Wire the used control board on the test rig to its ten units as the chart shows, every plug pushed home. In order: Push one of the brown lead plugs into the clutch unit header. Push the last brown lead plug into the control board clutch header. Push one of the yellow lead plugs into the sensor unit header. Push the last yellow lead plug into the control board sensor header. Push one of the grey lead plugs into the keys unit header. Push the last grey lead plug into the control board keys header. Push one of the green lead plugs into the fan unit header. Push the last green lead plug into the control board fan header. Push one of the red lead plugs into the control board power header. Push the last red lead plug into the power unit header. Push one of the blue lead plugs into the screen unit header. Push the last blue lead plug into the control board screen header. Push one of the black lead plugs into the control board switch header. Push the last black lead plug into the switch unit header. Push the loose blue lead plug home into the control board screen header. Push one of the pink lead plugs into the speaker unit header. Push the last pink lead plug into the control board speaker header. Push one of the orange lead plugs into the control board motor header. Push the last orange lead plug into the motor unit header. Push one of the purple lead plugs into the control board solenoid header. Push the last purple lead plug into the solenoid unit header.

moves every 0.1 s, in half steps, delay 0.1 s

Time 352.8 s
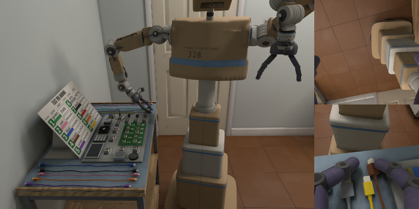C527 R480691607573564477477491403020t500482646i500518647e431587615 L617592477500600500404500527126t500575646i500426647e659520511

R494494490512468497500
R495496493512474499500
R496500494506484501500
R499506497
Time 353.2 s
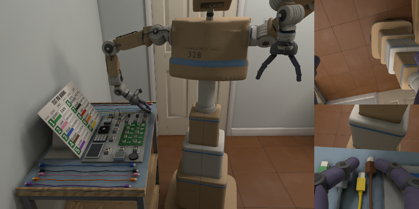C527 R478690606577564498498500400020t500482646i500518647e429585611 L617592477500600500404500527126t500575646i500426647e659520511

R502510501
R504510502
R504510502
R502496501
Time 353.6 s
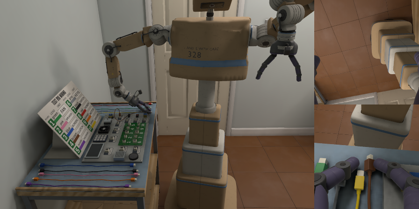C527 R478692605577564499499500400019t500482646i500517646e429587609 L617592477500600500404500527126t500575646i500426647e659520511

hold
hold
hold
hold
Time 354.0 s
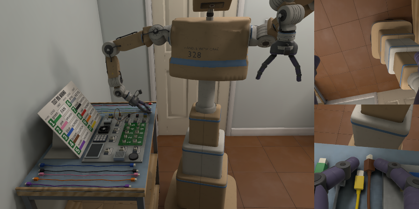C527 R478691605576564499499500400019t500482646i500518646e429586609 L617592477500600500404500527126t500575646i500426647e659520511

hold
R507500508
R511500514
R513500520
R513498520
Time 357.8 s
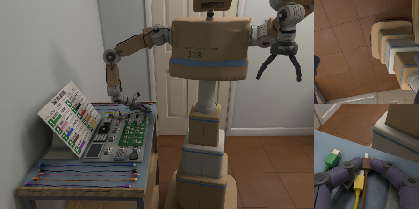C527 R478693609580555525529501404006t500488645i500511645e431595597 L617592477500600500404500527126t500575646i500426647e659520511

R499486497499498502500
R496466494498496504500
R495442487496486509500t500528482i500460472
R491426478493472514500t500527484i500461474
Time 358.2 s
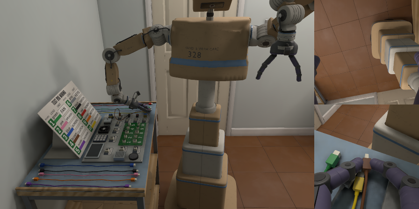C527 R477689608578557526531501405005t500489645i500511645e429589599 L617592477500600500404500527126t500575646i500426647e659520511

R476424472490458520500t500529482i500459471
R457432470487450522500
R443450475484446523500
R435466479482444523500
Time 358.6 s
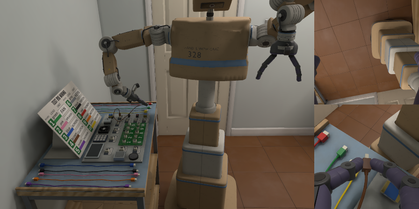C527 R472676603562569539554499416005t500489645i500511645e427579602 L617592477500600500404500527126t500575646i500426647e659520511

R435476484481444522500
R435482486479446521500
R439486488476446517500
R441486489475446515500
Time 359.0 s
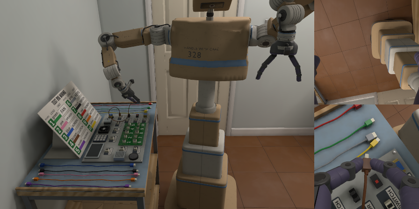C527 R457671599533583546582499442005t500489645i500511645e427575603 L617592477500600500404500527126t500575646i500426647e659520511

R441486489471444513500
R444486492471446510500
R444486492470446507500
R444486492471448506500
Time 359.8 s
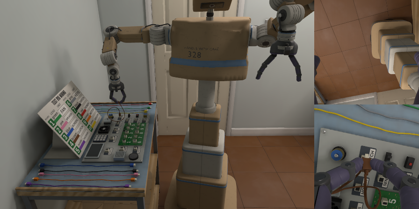C527 R431667594499599516599499516005t500489645i500511645e432569626 L617592477500600500404500527126t500575646i500426647e659520511

R487490454471446490500t500526484i500462476e510500525
R512494448473448487500t500529482i500460472e507506512 Le496502498
R528496447472446484500t500526485i500463477
R534496448474446481500t500523487i500467480
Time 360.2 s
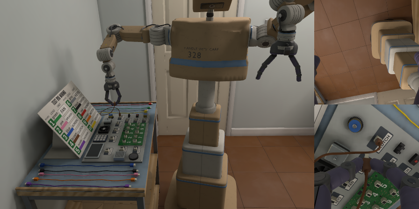C527 R428666584504600496585499552005t500489645i500511645e434569632 L617592477500600500404500527126t500575646i500426647e659521511

R540496450477448478500t500526485i500463477
R541498449480448477500t500529482i500459472
R542498441481446475500t500526484i500462476
R543498439484448474500t500529482i500460472
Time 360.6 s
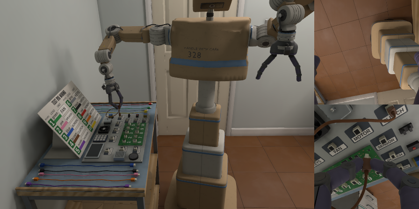C527 R437666571526595484555499584005t500489645i500511645e431570624 L617592477500600500404500527126t500575646i500426647e659520511

R546506433486448473500t500526484i500463476
R547518432489450472500t500520489i500470484
R536534440493456474500t500515493i500478490
R522548455495464478500t500513494i500480491e496530376
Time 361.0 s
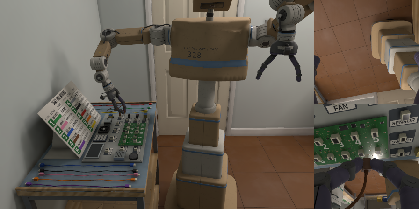C527 R445668559546588489525499597005t500489645i500511645e427573609 L617592477500600500404500527126t500575646i500426647e659520511

R510550474497476488500e505528407
R502542487498488495500t500516492i500476488
R501526498t500520490i500472485
Rt500521488i500470483
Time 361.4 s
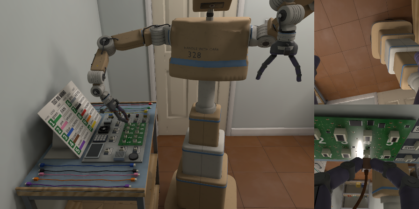C527 R448678552557582497506500600006t500488645i500511646e427579590 L617592477500600500404500527126t500575646i500426647e659520511

R502498501499500502500t500515493i500478490
Rt500514493i500480491
hold
hold
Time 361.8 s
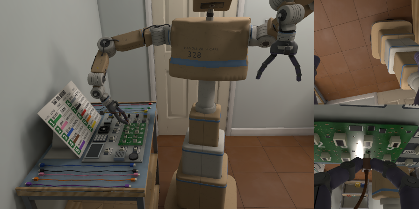C527 R447679552557582497506500600006t500488645i500511646e428579589 L617592477500600500404500527126t500575646i500426647e659520511

R504498502501494503500
R504500502504486506500
R504502502505484507500
R504502502505484507500
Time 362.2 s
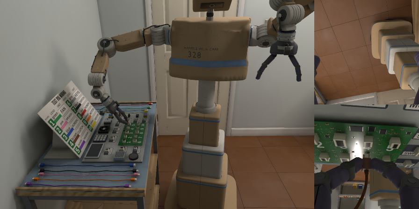C527 R448679552556583500501499600006t500488645i500511646e428579587 L617592477500600500404500527126t500575646i500426647e659520511

R502504501505488504500
R502506501
R503508504
R504510502
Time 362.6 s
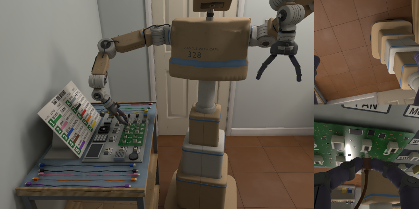C527 R447681552553584507493496600006t500488645i500511646e429580582 L617592477500600500404500527126t500575646i500426647e659520511

R502510501
R502508501
R504508502
R504508502
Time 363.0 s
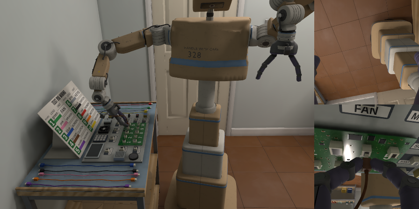C527 R447684552553584507493496600006t500488645i500511646e430582581 L617592477500600500404500527126t500575646i500426647e659520511

R504508502t500517492i500476488
R505510503t500520489i500471484
R505514503t500523487i500467480
R505516503t500525485i500464477
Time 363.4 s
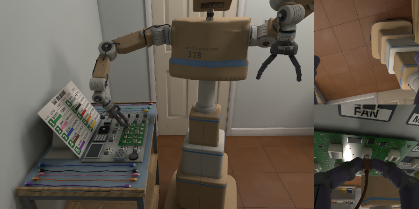C527 R448685552553584507493496600006t500489645i500511646e430583580 L617592477500600500404500527126t500575646i500426647e659520511

R505518503t500527483i500460473
R504514502t500528482i500459471
R503514504t500528483i500458470
R503512504499500502500t500527484
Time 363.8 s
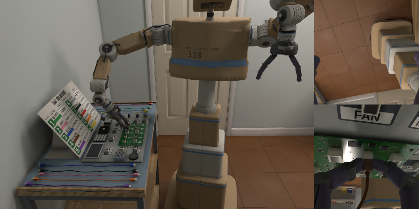C527 R448687552553584507493496600005t500490644i500512645e431584579 L617592477500600500404500527126t500575646i500426647e659520511

R503506504
R500502504
R500498504
R501496503
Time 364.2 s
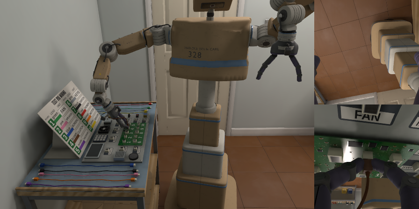C527 R448687552553584507493496600005t500490644i500512646e430584579 L617592477500600500404500527126t500575646i500426647e659520511

hold
hold
Rt500526484i500459472
Rt500513494i500478490
Rt500499500i500500501
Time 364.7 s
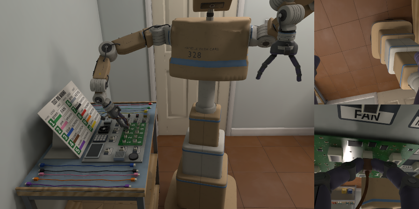C527 R448686552553585507493496600005t500490644i500512646e430584580 L617592477500600500404500527126t500575646i500426647e659520511

Rt500498500i500502500
Rt500496500i500504500
R503498504i500503499
hold
Rt500498500i500502500
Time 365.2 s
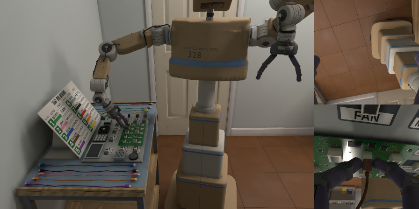C527 R448687552553585507493496600013t500486644i500515646e430584580 L617592477500600500404500527126t500575646i500426647e659520511

Rt500497501i500502501
Rt500497501
Rt500497501i500502500e504514502
Re505524504
Ri500501500e505526504
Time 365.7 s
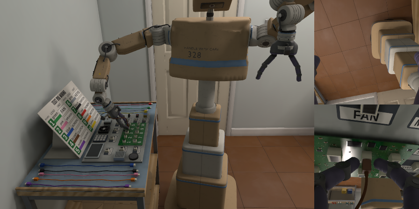C527 R448686552553585507493496600019t500482645i500518647e430584581 L617592477500600500404500527126t500575646i500426647e659520511

Re505524503
Re506524501
Re507524499
R502496501e508524497
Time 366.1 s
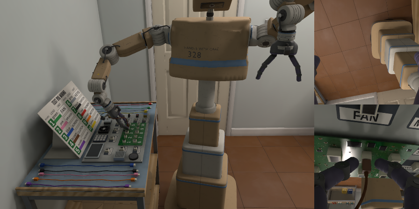C527 R447686552553585507493496600021t500481646i500519647e431589583 L617592477500600500404500527126t500575646i500426647e659520511

R494482499e504508497
R485464499e495486496
R478444500499500502500e487464500
R472430502500500504500e485450508
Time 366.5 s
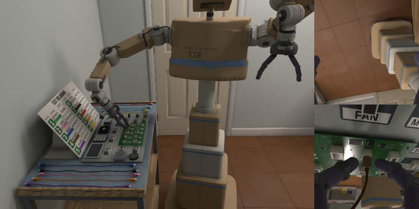C527 R446683552553585507493496600021t500481646i500519647e431590584 L617592477500600500404500527126t500575646i500426647e659520511

R471418519498498517500e476432544
R472414540498498530500
R468438571497498543500
R459468593495496551500
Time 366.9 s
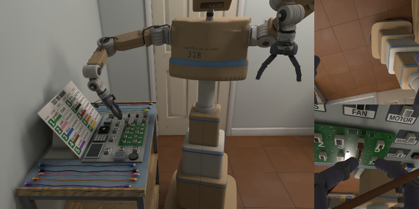C527 R439668555542591506493496600021t500481646i500519647e427577594 L617592477500600500404500527126t500575646i500426647e659520511

R456488599495496556500t500499501
R457494597496496558500
R460496592494496557500
R461496588494496557500
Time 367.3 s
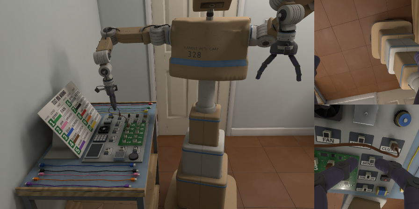C527 R428665575504600504492497600022t500480646i500519647e429568618 L617592478500600500404500527126t500575646i500426647e659520511

R461498588493496559500
R461498590492496558500
R467498577492496547500e539480566
R471498568496498540500e544488564
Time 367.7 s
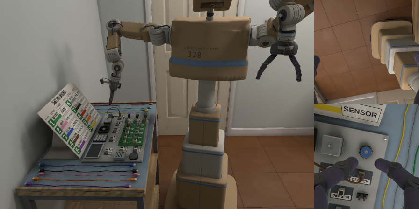C527 R419665592464593498490498599022t500480647i500519647e436561634 L617592477500600500404500527126t500575646i500426647e659520511

R474500558497498534500
R475498557496498531500
R476498549497498525500
R478496540497498521500e495508496
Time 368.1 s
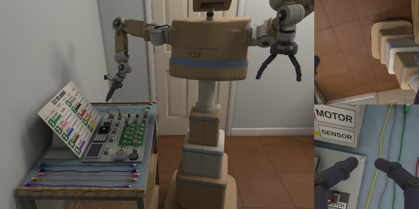C527 R413665605442581496490498599022t500480647i500519647e444561645 L617592477500600500404500527126t500575646i500426647e659520511

R476496531498496517500e450498433
R477498529498496517500e424504392
R481502529497498514500e436534395
R483504530497500516500e457554419
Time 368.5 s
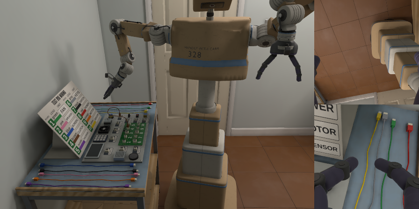C527 R408664613433574494489498599022t500480647i500519647e437561636 L617592477500600500404500527126t500575646i500426647e659520511

R471508532497498516500e471558441
R437518534497498516500e485538462
R408534529498498513500e492524476
R393542510498498508500e494516484
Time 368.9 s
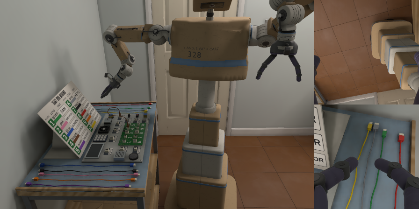C527 R400666620426566492489499599022t500480647i500519647e431569624 L617592477500600500404500527126t500575646i500426647e659520511

R394544497e495516487
R405544489500500500500
R422540486
R439540484
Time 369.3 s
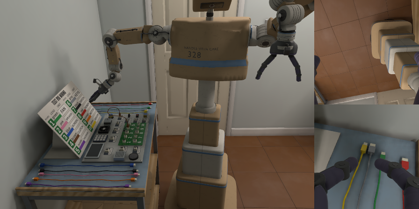C527 R378676620423563490487500599022t500480647i500519647e430574620 L617592477500600500404500527126t500575646i500426647e659520511

R452536483
R467530486
R478520489
R492510494500500500500
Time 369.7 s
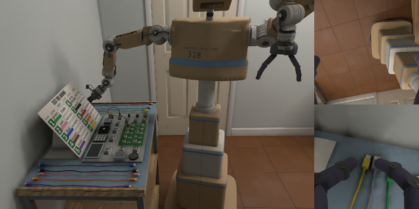C527 R367684617424564490487500599022t500480647i500519647e430583616 L617592477500600500404500527126t500575646i500426647e659520511

hold
hold
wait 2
R502498501t500503499i500497499
R499502502t500507497i500491497
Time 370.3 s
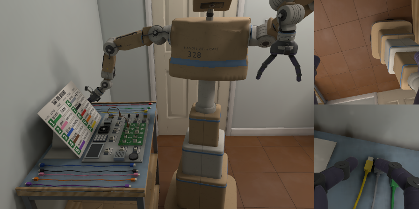C527 R366686616424564490487500599022t500480647i500519647e430585615 L617592477500600500404500527126t500575646i500426647e659520511

R499506502t500503499i500497499
R499508502501500498500t500499501i500501501
R499508502
R501508503
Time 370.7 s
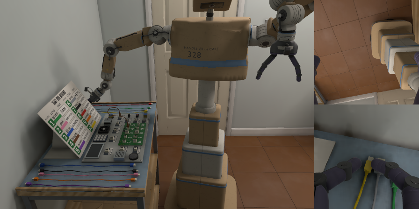C527 R365687616424564490487500599014t500484645i500514645e430586614 L617592477500600500404500527126t500575646i500426647e659520511

R501508503
R504508502
R502508501
R502508501
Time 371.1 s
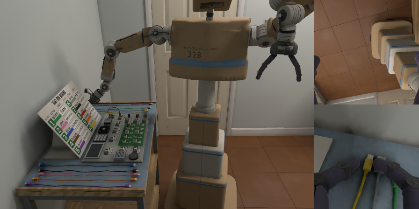C527 R365690616424565490487500599018t500482646i500517647e431589613 L617592477500600500404500527126t500575646i500426647e659520511

R502496501
hold
R502496501
hold
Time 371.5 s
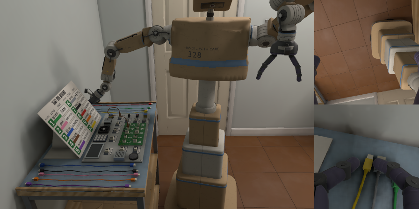C527 R365690616424564490487500599018t500482646i500517647e431589613 L617592477500600500404500527126t500575646i500426647e659520511

hold
hold
R501498489
R498498477i500501500
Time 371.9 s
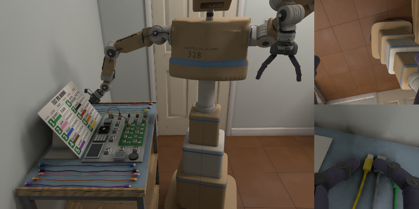C527 R365690616424564490487500599018t500482646i500517647e431589613 L617592477500600500404500527126t500575646i500426647e659520511

R499498470
R498496472
R498496472
R497496474i500499500
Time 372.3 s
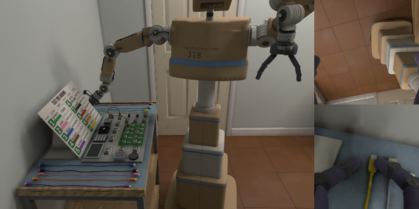C527 R364690611424565490487500599019t500482646i500518647e430589612 L617592477500600500404500527126t500575646i500426647e659520511

R500494487
R502492496i500499500
hold
hold
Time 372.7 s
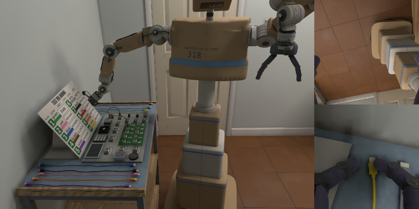C527 R363690607424564490487500599018t500482646i500517647e430588611 L617592477500600500404500527126t500575646i500426647e659520511

hold
hold
R505496512500494500500
R509498518497488501500
